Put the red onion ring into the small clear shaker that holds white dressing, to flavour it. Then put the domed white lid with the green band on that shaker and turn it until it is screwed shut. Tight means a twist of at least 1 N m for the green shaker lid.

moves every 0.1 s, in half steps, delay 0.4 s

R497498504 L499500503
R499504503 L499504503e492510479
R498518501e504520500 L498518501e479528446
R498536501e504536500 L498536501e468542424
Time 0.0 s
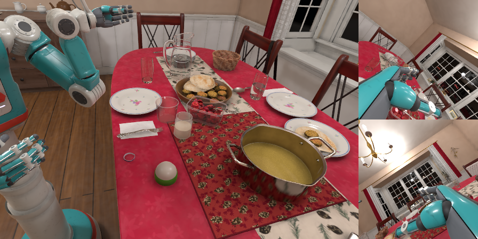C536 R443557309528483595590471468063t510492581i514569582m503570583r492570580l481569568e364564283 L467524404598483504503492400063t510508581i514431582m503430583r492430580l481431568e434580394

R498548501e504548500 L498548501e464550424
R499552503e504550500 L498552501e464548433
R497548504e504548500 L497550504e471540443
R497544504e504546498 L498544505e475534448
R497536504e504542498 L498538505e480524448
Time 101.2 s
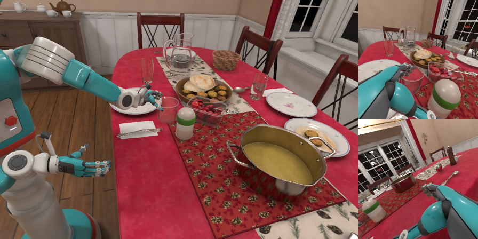C536 R454601346561517578579500438063t510483577i514578577m503578578r492579575l481577562e377601298 L492596407586550509511500401063t510519575i514420575m503419576r492419574l481422560e430546362

hold
hold
hold
hold
hold
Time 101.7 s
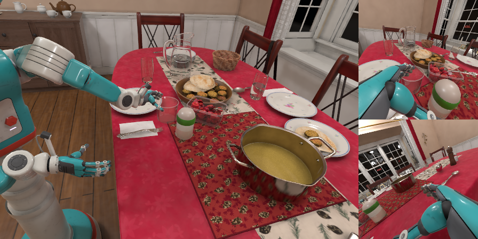C536 R454601346561517578579500438063t510483577i514578577m503578578r492579575l481577562e377601298 L492596407586550509511500401063t510519575i514420575m503419576r492419574l481422560e430546362

hold
hold
hold
hold
hold
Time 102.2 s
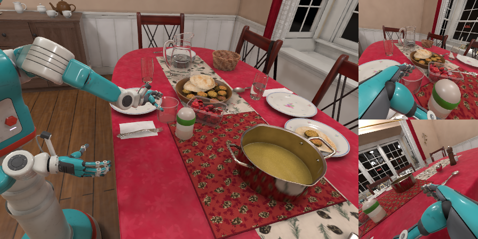C536 R454601346561517578579500438063t510483577i514578577m503578578r492579575l481577562e377601298 L492596407586550509511500401063t510519575i514420575m503419576r492419574l481422560e430546362

hold
hold
hold
hold
hold
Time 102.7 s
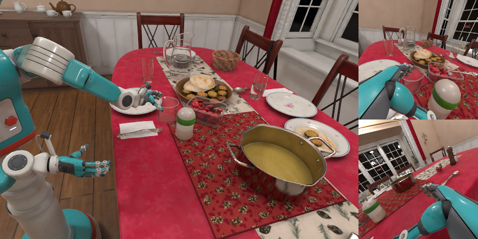C536 R454601346561517578579500438063t510483577i514578577m503578578r492579575l481577562e377601298 L492596407586550509511500401063t510519575i514420575m503419576r492419574l481422560e430546362

done
